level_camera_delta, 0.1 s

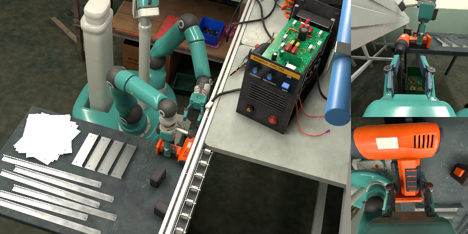R 74 1630 1292, 8 100 -3, -31 0 -95, 42. L 170 1632 1462, -27 -1 -96, -96 0 27, 48. Camera 2342, 4 74 67, 100 -6 0

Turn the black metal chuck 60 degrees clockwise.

R495499489500510499490 L487500516500500500500
